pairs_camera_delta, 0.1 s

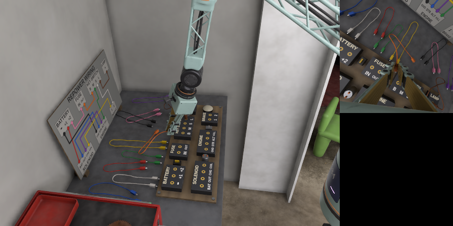R 3 77 1402, -25 69 68, -25 -73 64, 13. Base. Camera 1027, -6 -79 -61

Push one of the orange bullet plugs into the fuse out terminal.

position x=+20 y=+9 z=-12 rotation rx=-3.2 ry=-8.2 rz=+6.4 grip=-13 | base forward=+0 left=+0 turn_left=+0.0
